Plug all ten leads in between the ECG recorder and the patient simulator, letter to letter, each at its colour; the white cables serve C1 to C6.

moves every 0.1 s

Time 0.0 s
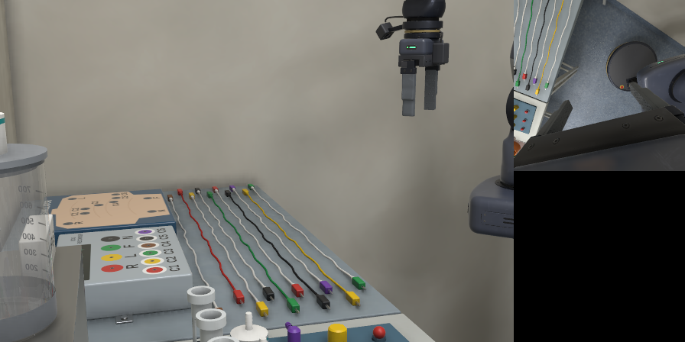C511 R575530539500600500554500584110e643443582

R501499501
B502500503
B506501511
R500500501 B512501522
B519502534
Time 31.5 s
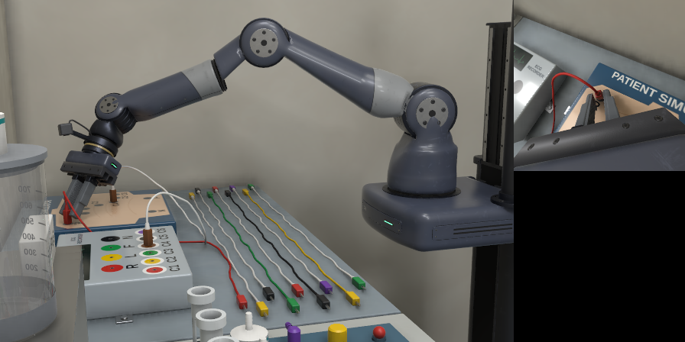C511 R409579549467579448415499553018e506498580

R505489508
R509477514500501499500
R515468519499504495500
R521464519498509490503
R528466511497514485500
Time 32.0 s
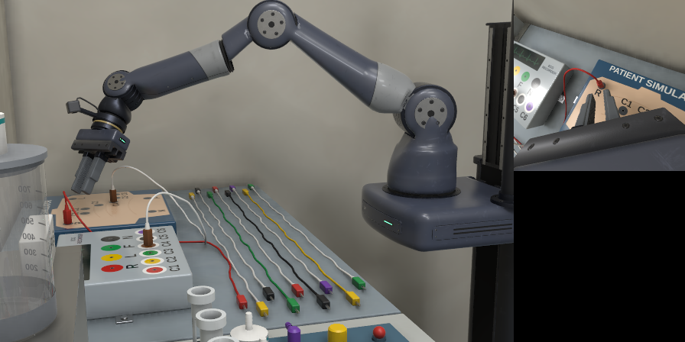C511 R415567556470581449419507559020e511487584

R533472499497517482500
R536481487497518480500
R538488478497518480500
R536494474497518480500
R535497471496519480500
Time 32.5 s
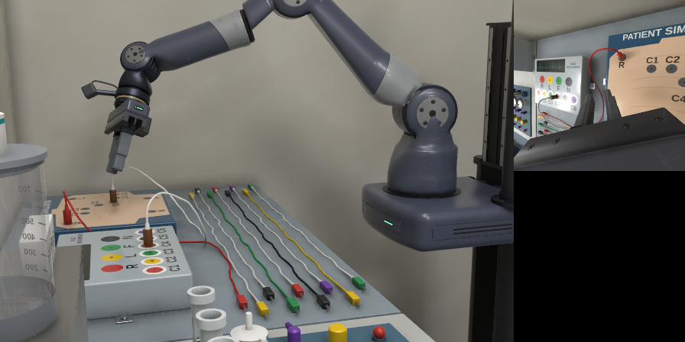C511 R434557548483586452451535580021e522473579

R534500470496519480500
R534501469496518480500
R534502468496518480500
R533501469497518480500
R533502469497518480500
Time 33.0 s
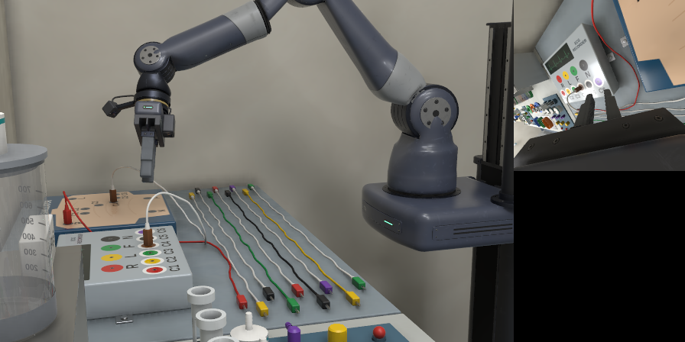C511 R452558531498586450499550586021e527468572

R532502469496518481500
R532502469496519480500
R533503469496519480500
R532504469496518480500
R531506468496518480500
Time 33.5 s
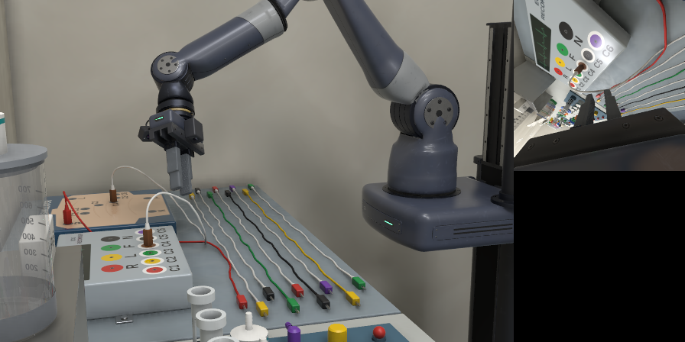C511 R470560514511581442547547575021e531465566

R530508467496518480500
R528510467496519481500
R526513468497519481500
R525516467497518480500
R522520467496518480500
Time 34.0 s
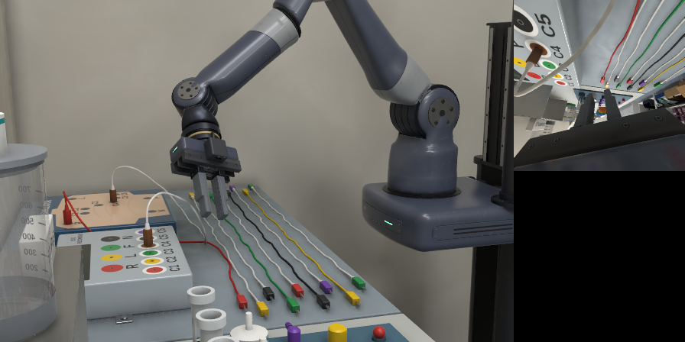C511 R485567495517572432583526549021e532467558

R519523468496518481500
R514525470496517483500
R511525473497514485500
R507523478498509490500
R504518484499504496500
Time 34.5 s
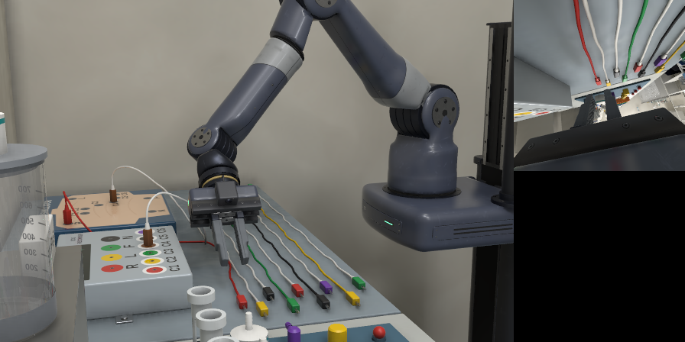C511 R492581479517562424597501523021e527477548

R503509492
R502502498
hold
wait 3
R500499502
hold
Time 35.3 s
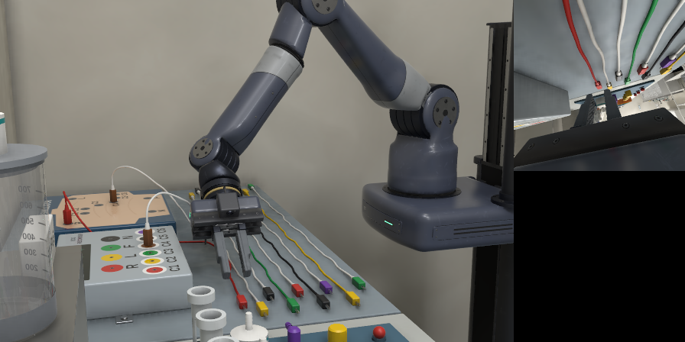C511 R492584476517562424598500522021e526479546

hold
R501499501
hold
R501500500
R503504494
R504509487500501500500
R504512485
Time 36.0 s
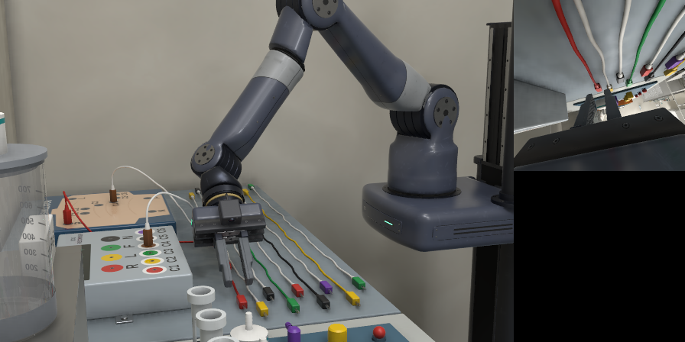C511 R493587473516562423598500521021e526481544

R503513486
R503510490
R502506495
R501502498
hold
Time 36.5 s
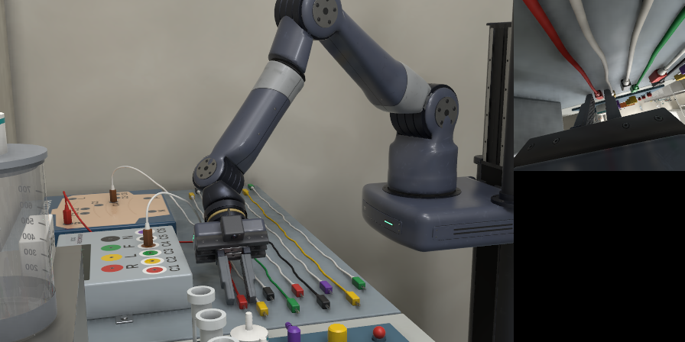C511 R494591468516562423598500521020e525485540

hold
R501499501499500500479
hold
hold
hold
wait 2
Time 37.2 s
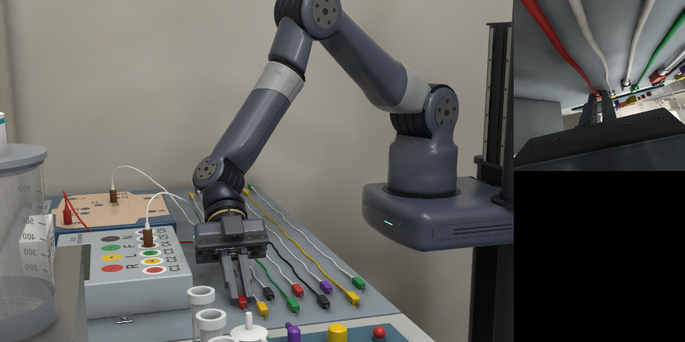C511 R494591468516562423598500521011e525485540

R495488504501500501500
R490475507502498502500
R486466508506494508500
R484463508511489514500
R484462508514486517500
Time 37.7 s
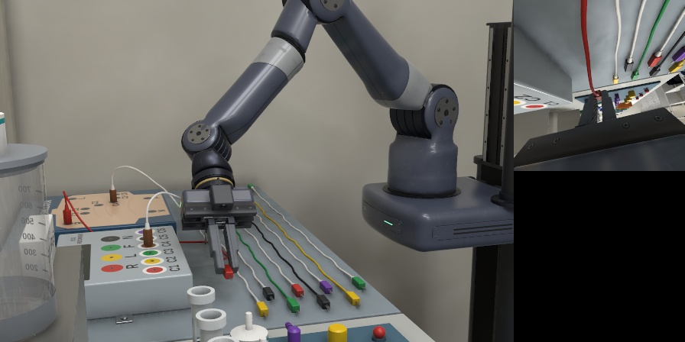C511 R488578471515570431595509530011e530476544

R484464507516485518500
R483464506516485519500
R482464506516485519500
R481466506516485519500
R479468505516485519500
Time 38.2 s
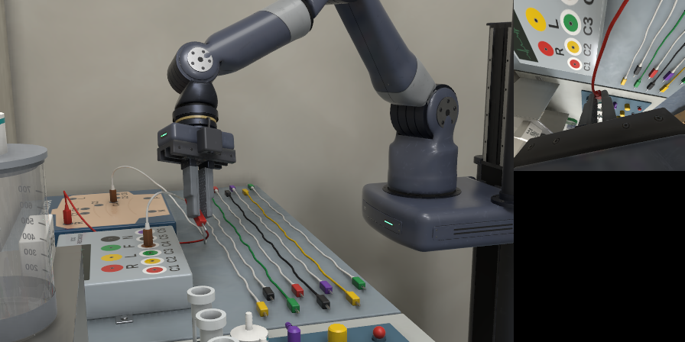C511 R478558474502591458575526560011e538468544

R477470505516485519500
R475473504515485519500
R472478502515485519500
R470483501516485519500
R469490500516485519500
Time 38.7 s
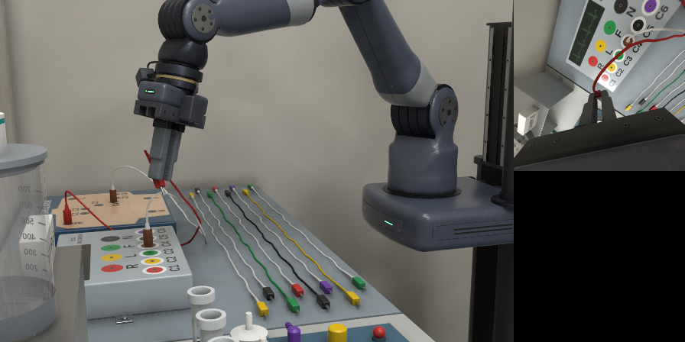C511 R463545475477596483544526586011e540471539

R469496499516485519500
R470505499515485519500
R474514499515485519500
R481524500515486519500
R490532499514487518500
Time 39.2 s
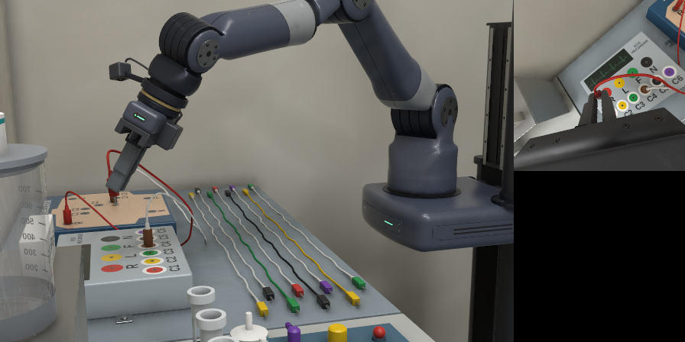C511 R448550474447585500511507599011e538478531

R497536500509491511500
R500537501503496504500
R501532502
R501523502
R501511502500500500500
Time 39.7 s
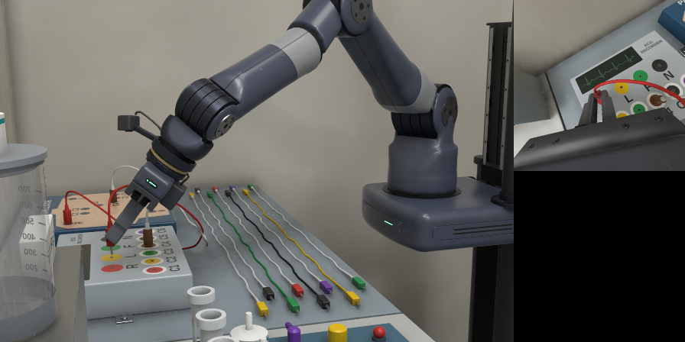C511 R447568473438579502503500600011e536484527

R501503501
hold
hold
hold
R500503501
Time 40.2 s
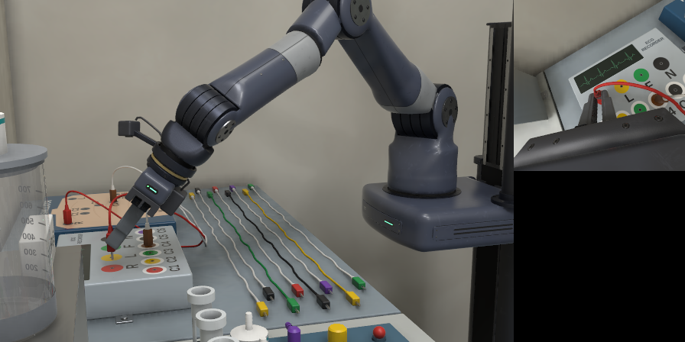C511 R447569473438579502503500600011e536484527

R500507501
R500509501
R501509502
R501510502
R501513501
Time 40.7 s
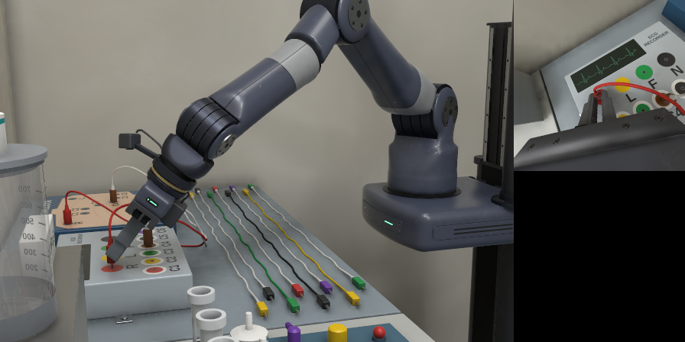C511 R447574473438578501503500600011e535487526

R501514501
R501514501
R501514501
R501509502
R501503502
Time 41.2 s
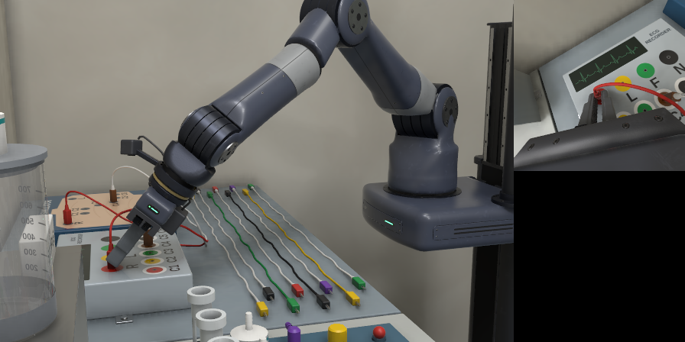C511 R447576473437578502503500600011e535488525

R501497502
R501495501
hold
hold
R502497501500500501510
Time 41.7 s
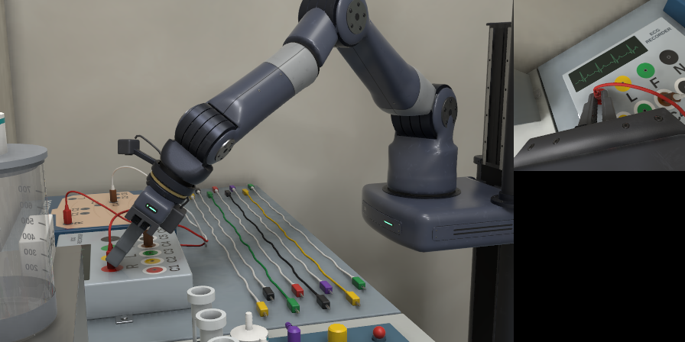C511 R447576473439579502503500600011e535488525

R502498501500500501507
hold
R502498502
R509488501
R517477501499501499500
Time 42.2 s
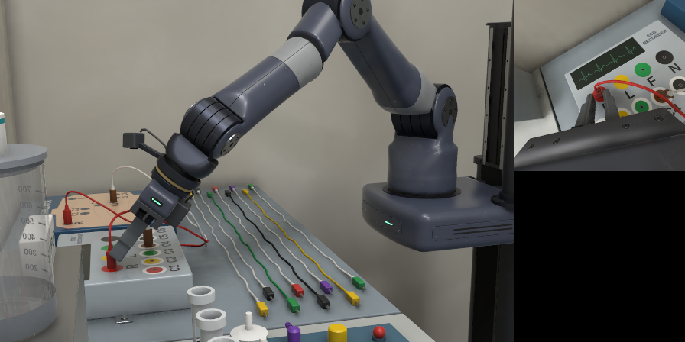C511 R450572473438579502503500600018e536486526

R523471501494505493500
R525471502489510487503
R525473502487513484500
R527477503486514482500
R529482504485515481500
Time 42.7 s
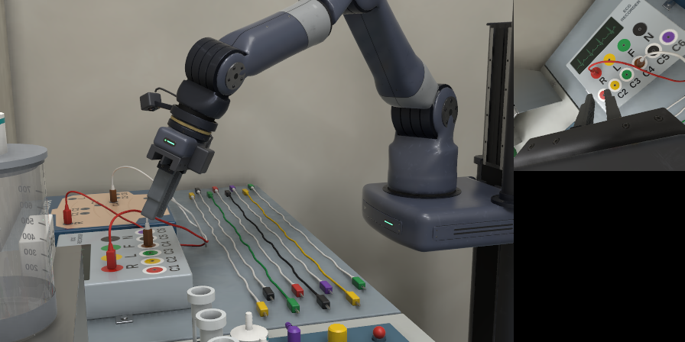C511 R463558474460591494526518595021e542474532

R531487506484515480500
R532493507484515480500
R532497508485514481500
R533502509485514481500
R532506510485515481500
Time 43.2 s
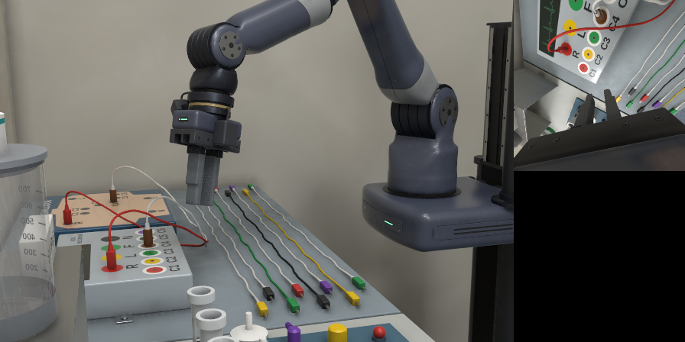C511 R481557477490596473559528576021e545465542

R530510509484515481500
R529513506484514482500
R526518502485514482500
R523522498485514481500
R519525494485515481500
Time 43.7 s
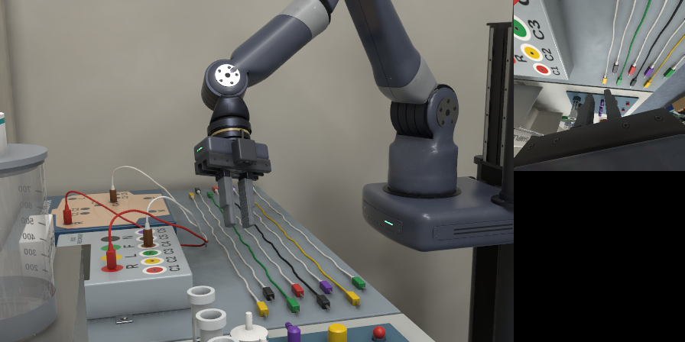C511 R495567478511584446585520548021e543463548

R516527491485515481500
R511527488484514482500
R508527487485514483500
R505525487489510487500
R503520489493506493500
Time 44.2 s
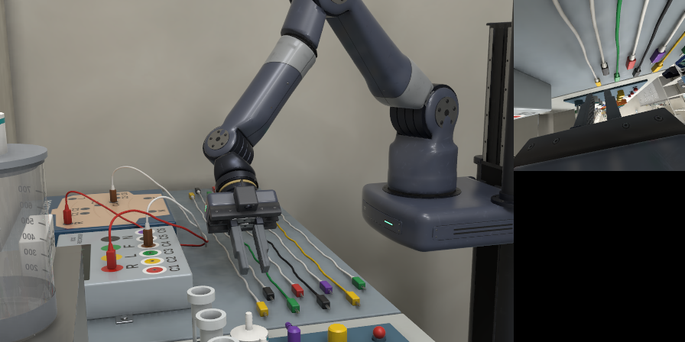C511 R499582471518563425597502524021e532475543

R502511494497503497500
R502502499
hold
hold
R502504493
R503510486
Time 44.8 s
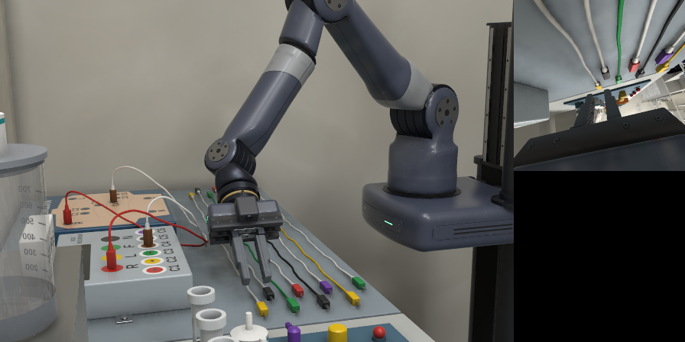C511 R500584469517562424597500523021e530478541

R504513484
R504512486
R503509491499500500500
R502506495
R501502498
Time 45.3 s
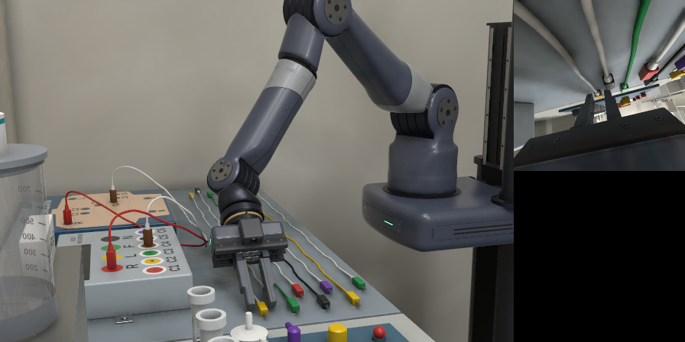C511 R501591462518562423597500523021e529484536

R501500500
R501499501500500500479
hold
hold
hold
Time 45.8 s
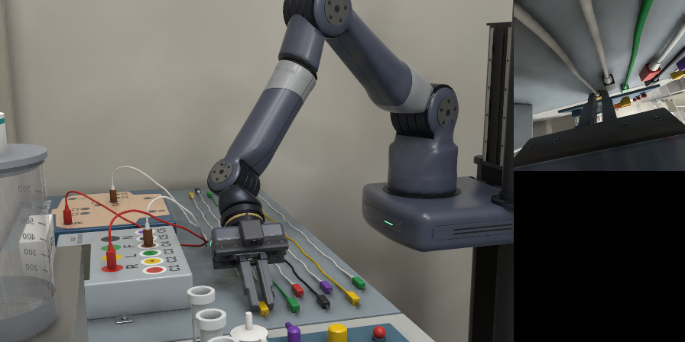C511 R502591462518562423597500523011e529484535

hold
hold
R496488505
R491476509501499502500
R488468512507494507500
R487464512512489513500
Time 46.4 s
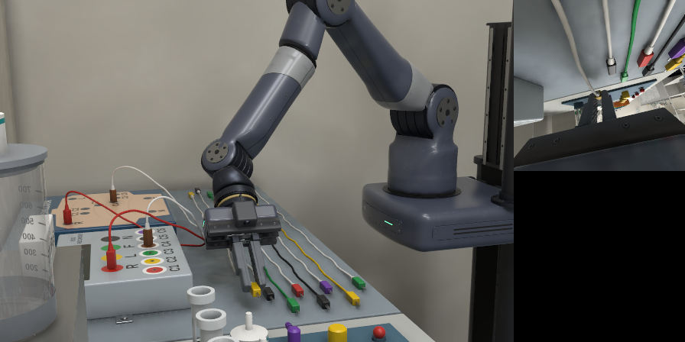C511 R498582465518566427596504527011e531478539

R486463511515487516500
R486463510516487518500
R485464510516486519500
R484465511516486518500
R483466511517486518500
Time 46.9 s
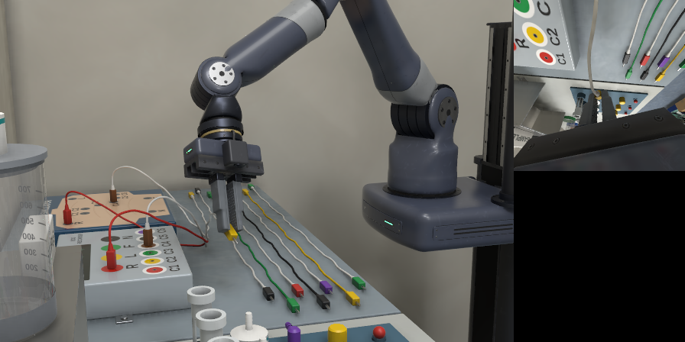C511 R489562470507588453581522554011e542467543

R483468511517486518500
R481470511516486518500
R479473511516486519500
R476477512516486519500
R474481511517486518500
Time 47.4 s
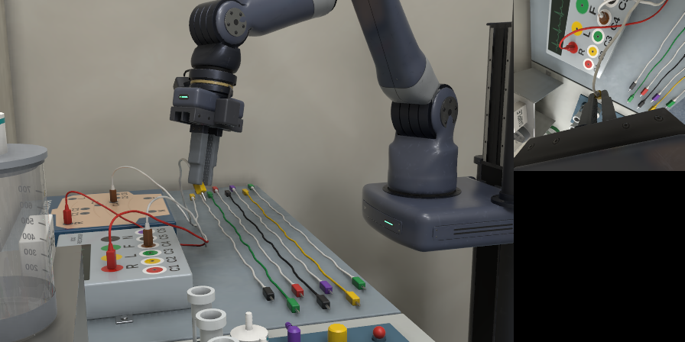C511 R478547475483597481554525580011e547464542

R472489511517486518500
R471496510516486519500
R473506509516486519500
R476515508516486518500
R485525505515487518500
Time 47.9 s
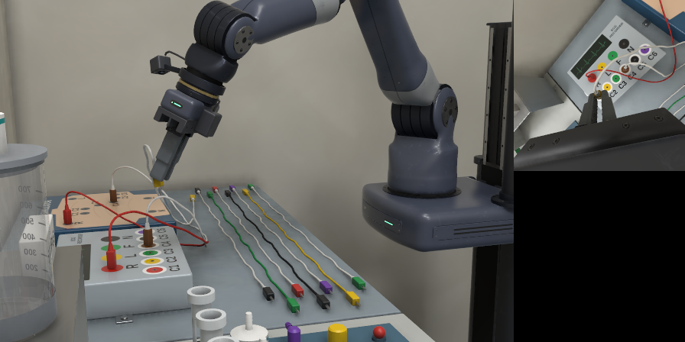C511 R463547480453588502524511596011e546468536

R492533503514488517500
R498536501509492510500
R500536502503497504500
R500530502
R501522501
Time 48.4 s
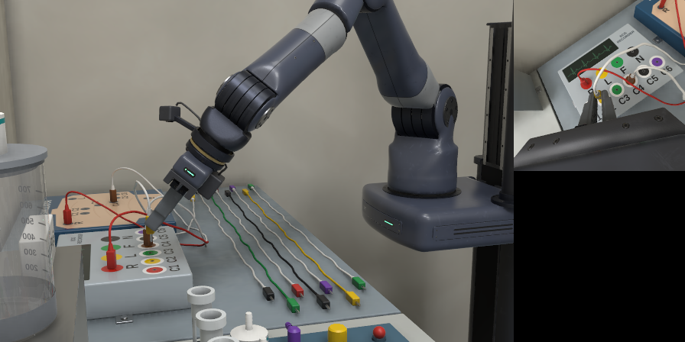C511 R460566480438578507511500599011e544474530

R502512501
R501502502
hold
hold
R500503501
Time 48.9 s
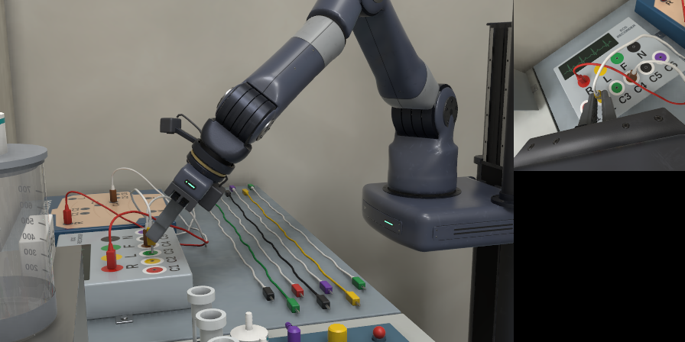C511 R461569480439579507511500599011e543475529

R500507501
R501509501
R501509501
R501511501
R501513501
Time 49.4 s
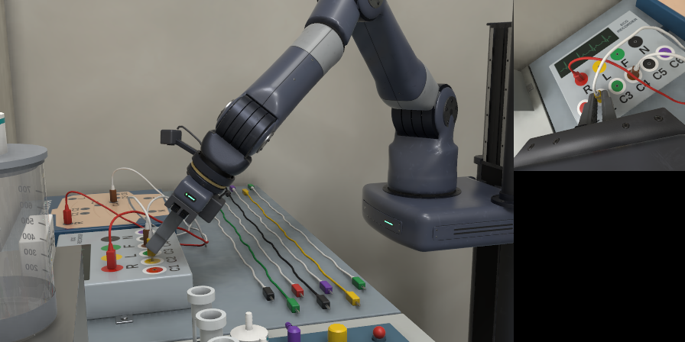C511 R460574480438578507511500599011e542478528

R501513501
R501514501
R501511501
R501509502500500498500
R501503502
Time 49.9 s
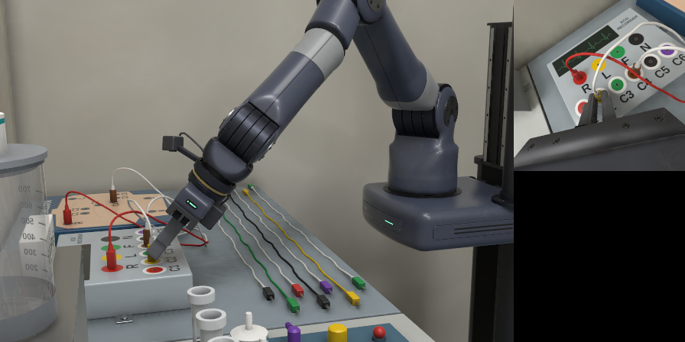C511 R461576480437578507511500599011e542479527

R501497502
R501496501
hold
hold
R501497501500500500510
